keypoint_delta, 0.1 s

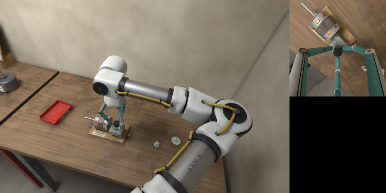R -74 600 445, 0 100 0, 100 0 2, 34, tips 0 -24 199, 21 12 199, -20 11 199. Base. Camera 703, 6 68 73, 100 -9 0

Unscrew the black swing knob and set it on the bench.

R500500500504501500495501499t500501500i499499500m501500500 B500500500
